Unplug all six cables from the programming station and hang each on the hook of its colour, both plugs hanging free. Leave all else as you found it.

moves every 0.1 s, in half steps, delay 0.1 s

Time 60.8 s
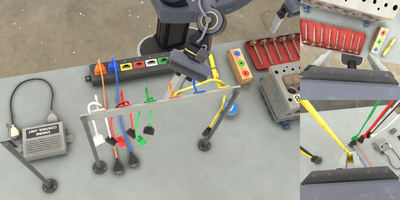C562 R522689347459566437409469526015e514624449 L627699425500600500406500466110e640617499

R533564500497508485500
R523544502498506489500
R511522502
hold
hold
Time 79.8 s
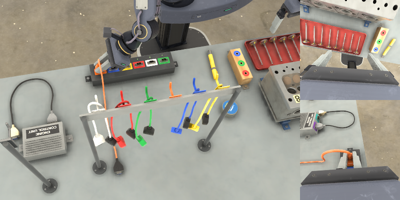C562 R464725396431571484478500598015e503623455 L627699425500600500406500466110e640617499

hold
hold
hold
hold
hold
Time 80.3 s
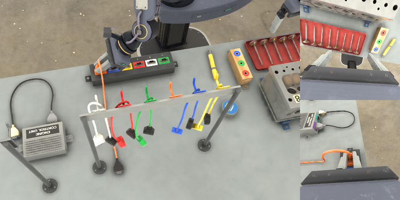C562 R464725396431571484478500598015e503623455 L627699425500600500406500466110e640617499

R501486504
R501474504
R501452504
R501432502
R506420487502492503500
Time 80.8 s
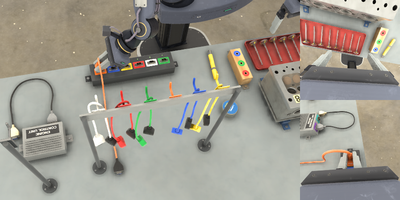C562 R464723396431571485478500598015e503621458 L627699425500600500406500466110e640617499

R507412467509484506500
R510408450514476510500
R511406440515472512500
R513408439515470512500
R513408439515470512500
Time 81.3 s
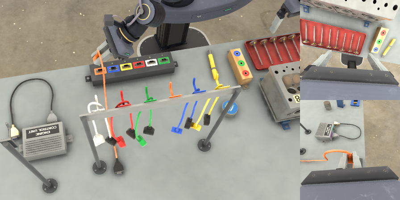C562 R466699386430568479463490592015e503618465 L627699425500600500406500466110e640617499

R514408438515470512500
R515408435515468512500
R515408435515468512500
R513408436516468513500
R516408437516468513500
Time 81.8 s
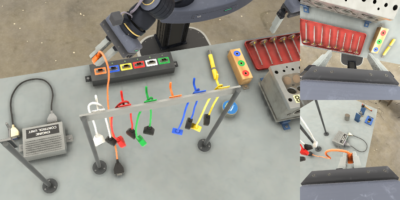C562 R469675369431565469441473576015e504619463 L627699425500600500406500466110e640617499

R520408439513470513500
R526414445513470513500
R536420453512472514500
R548430464508474512500
R559442473505476511500
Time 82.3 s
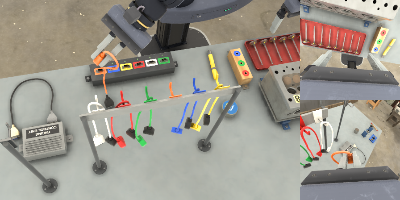C562 R475653353433562459427457553015e507621455 L627699425500600500406500466110e640617499

R564456484502482511500
R569466493499484510500
R569476500500488507500
R565480505499490506500
R565482505497490507500
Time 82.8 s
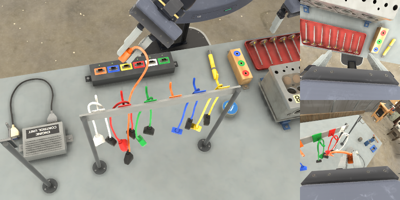C562 R492642349435558450424449540015e513621454 L627699425500600500406500466110e640617499

R564484506497490507500e510498501
R554486505499492506500
R541490504499494503500
R524492503499496503500
R509496503
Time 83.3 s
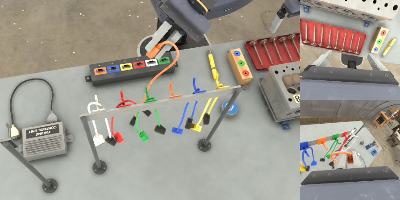C562 R507639349437554444423446534015e516620454 L627699425500600500406500466110e640617499

hold
hold
hold
hold
hold
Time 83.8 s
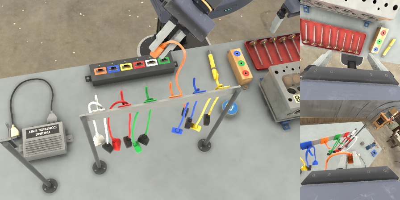C562 R508638349437553444423445534015e516620454 L627699425500600500406500466110e640617499

hold
hold
hold
hold
hold
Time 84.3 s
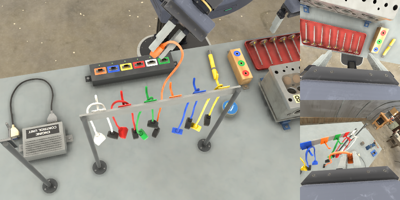C562 R508638349437553444423445534015e516620454 L627699425500600500406500466110e640617499

R502496482500496500500
R503496457498492501500
R504498437498488504500
R503496428499486506500
R490496430499484506500
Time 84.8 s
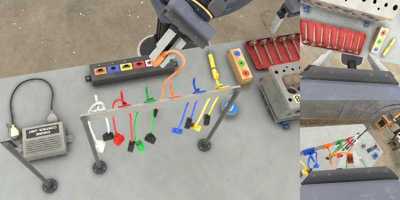C562 R508638341439553441422445530015e518623449 L627699425500600500406500466110e640617499

R472496439496484505500
R445496457497484502500
R427496476496486501500
R421496499497486499500
R423498517500488500500
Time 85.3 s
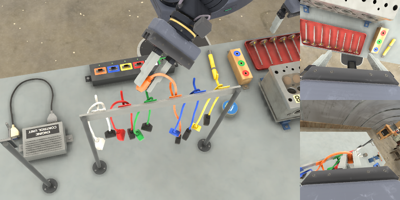C562 R500638327445550433421443521015e516629441 L627699425500600500406500466110e640617499

R439502545502492499500
R455514566503496498500
R476542566503500493500
R491574552504502488500
R507600529505504485500
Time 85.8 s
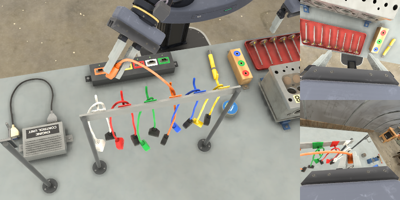C562 R484642338451552429419444515015e504622457 L627699425500600500406500466110e640617499

R514608515503506483500
R520610506502508482500
R525608505500508481500e497510481
R532608505500510481500
R537606502500510478500
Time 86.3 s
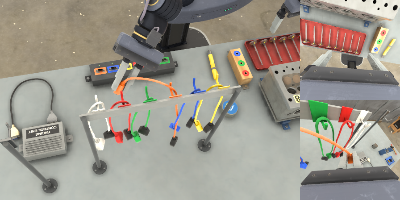C562 R488670341456560433412456519015e503622457 L627699425500600500406500466110e640617499

R543604500499512477500
R545598499497514478500
R548594500498514479500
R543586500497512481500
R532566501497510485500
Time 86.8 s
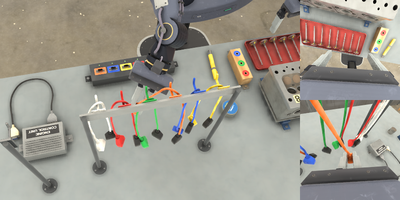C562 R499697341461567437408474530015e506626448 L627699425500600500406500466110e640617499

R523544502498506489500
R513520501
R504506502501500497500
hold
hold
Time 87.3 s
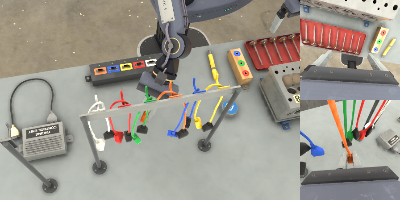C562 R504708340464569438408483535015e509629444 L627699425500600500406500466110e640617499

hold
hold
hold
hold
hold
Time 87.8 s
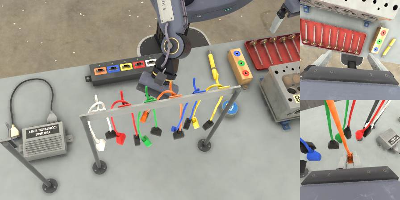C562 R504708340464570438408483535015e509629444 L627699425500600500406500466110e640617499

hold
hold
hold
R501498502500500500530
hold
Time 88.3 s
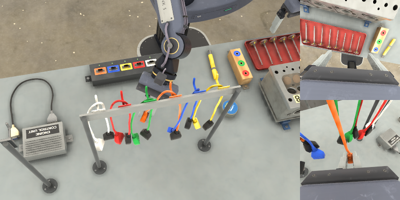C562 R504708340464570438408483535015e509629444 L627699425500600500406500466110e640617499

hold
hold
hold
hold
R501496504
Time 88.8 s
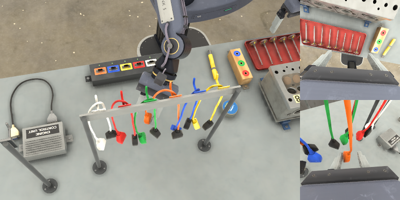C562 R504708340464570438408483535045e509629444 L627699425500600500406500466110e640617499

R503490512
R506482524498500501506
R510472544
R512464562500500500515
R507464577
